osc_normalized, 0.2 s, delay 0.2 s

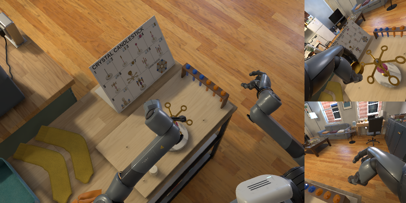R 537 -424 1016, 67 18 -72, 26 -97 0, 29, tips 17 15 124, 26 78 125, 6 43 74, -13 41 66. L 553 33 1085, 0 -1 -100, -97 25 0, 41, tips 17 -16 124, 26 -73 124, 6 -73 125, -13 -42 57. Camera 68 270 2229, 43 -20 -88, -48 -88 -4

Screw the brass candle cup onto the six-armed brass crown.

[0.001, 0.001, 0.000, 0.000, 0.000, 0.000, 0.39, 0.000, 0.000, 0.000, 0.000, 0.000, 0.000, 0.000, 0.000, 0.000, 0.000, 0.000, 0.000, -0.008, -0.045, 0.000, -0.009, -0.012, 0.012, 0.45, 0.000, 0.000, 0.000, 0.000, 0.000, 0.000, 0.000, 0.000, 0.000, 0.000, 0.000, 0.000]
